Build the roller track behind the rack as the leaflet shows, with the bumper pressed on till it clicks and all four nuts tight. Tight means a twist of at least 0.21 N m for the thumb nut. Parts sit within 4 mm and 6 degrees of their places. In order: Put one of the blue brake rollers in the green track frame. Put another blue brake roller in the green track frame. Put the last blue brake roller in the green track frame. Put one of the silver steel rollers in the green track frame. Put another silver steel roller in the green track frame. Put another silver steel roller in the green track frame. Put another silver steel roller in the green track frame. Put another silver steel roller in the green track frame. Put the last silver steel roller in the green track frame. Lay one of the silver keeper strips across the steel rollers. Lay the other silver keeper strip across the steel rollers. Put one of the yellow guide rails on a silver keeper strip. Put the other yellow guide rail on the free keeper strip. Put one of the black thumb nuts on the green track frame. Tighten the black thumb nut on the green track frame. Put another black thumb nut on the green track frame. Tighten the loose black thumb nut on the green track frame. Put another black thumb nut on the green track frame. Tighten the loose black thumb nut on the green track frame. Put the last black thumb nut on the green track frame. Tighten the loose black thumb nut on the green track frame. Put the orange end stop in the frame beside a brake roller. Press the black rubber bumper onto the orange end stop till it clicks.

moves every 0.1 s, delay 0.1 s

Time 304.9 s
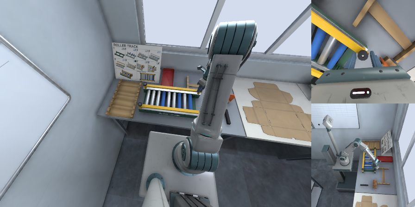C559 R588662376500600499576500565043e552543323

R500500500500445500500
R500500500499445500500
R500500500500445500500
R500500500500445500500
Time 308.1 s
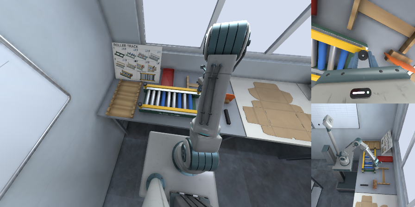C559 R588662376500600499597501523029e548544325

R500500501500554500500e480507508
R500500501500550500500
R500500501500532499500
R500500501500513499500
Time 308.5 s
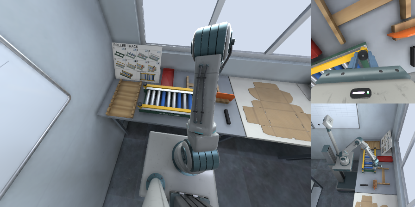C559 R588662376500600499590500457029e541546328

hold
hold
R501500500500507500500
R501500500500515500500
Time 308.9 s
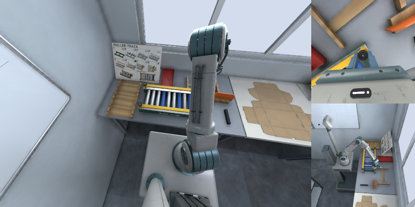C559 R588662376500600499580500439029e540547328

R500500500500518500500
R500500501500519500500
R500500501500519500500
R500500500500519500500
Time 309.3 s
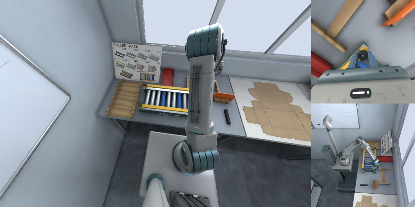C559 R588662376500600499566500424029e537548329

R500500500500519500500
R500500500500519500500
R500500500500519500500e490506505
R500500500500519500500
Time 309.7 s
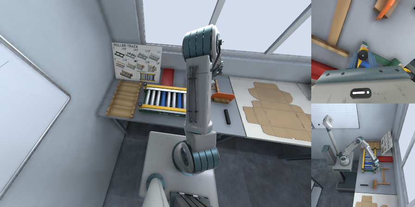C559 R588662376500600499539500408029e535549330

R500500500500519500500
R500500500500520500500
R500500500500520500500
R500500500500520500500
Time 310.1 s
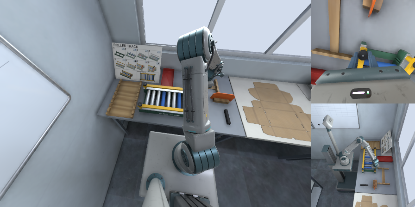C559 R588662376500600500511500401029e532552332

R500500500500520500500
R500500500500519500500
R500500500500514500500
R500500500500510500500
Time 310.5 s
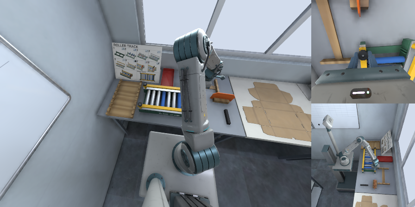C559 R588662376500600500484500401029e529553333

R500500500500499500500
hold
hold
hold
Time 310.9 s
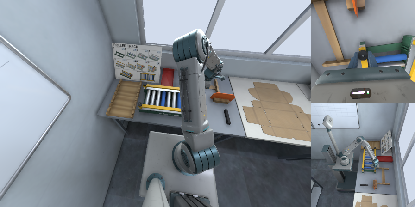C559 R588662376500600500480500402029e529553333

hold
R500500500500505500500
R500500500500510500500
R500500500500509500500
hold
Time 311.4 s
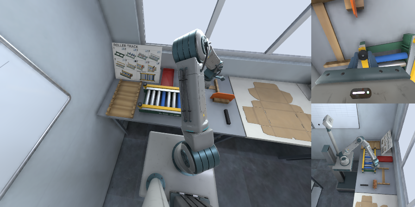C559 R588662376500600500476499403029e529554333

hold
R500500500500502500514
hold
hold
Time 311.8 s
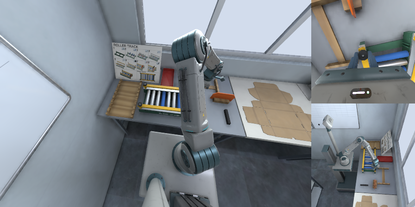C559 R588662376500600499471499404031e528554333

hold
hold
hold
R500491500
R501481499500498500500
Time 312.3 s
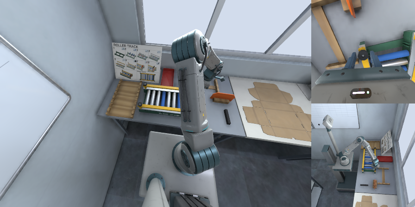C559 R588662376500600500470499405043e528554333

R505473499500491500500
R509472499500483500497
R514481499500475500500
R516493498500470500500
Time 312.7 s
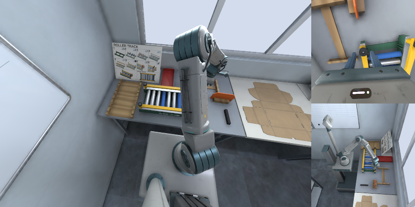C559 R590653376500600500482500402040e530549329

R517499498500468500500e518497499
R517500498500468500500
R516500497500469500500
R516500497500469500497
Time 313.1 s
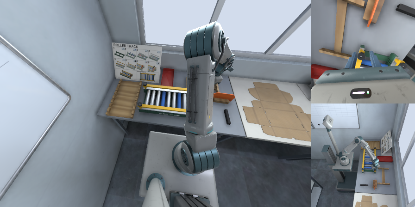C559 R595651375500600500521500402040e537547328

R517500498500468500500
R517500498500468500500
R517500498500468500500
R517499498500468499500
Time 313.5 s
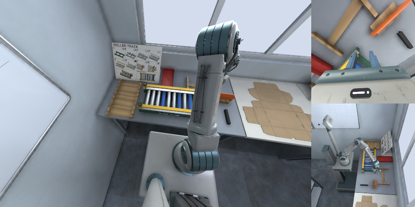C559 R603651373499600499567500426037e546545326

R516499498500468499500
R516500497500468500497e516500498
R517500497500468500500
R517500498500468500497
